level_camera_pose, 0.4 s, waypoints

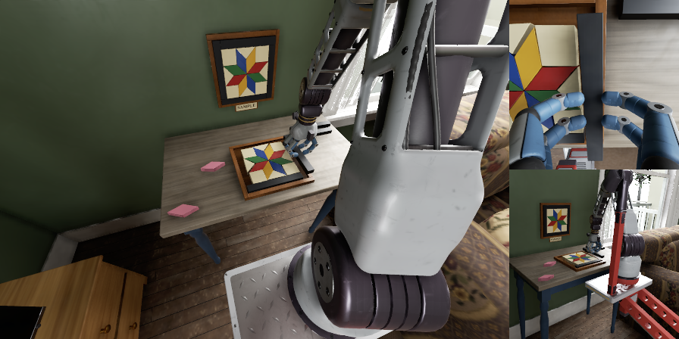R 177 486 502, 0 100 0, 95 0 30, 21, tips 18 -20 130, 18 18 130, -18 18 130, -18 -19 131. Camera 541, 0 76 64, 100 0 0
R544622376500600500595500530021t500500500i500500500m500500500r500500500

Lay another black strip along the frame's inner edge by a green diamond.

R544622375500600500596500529007t500511494i500482489m500482489r500520488
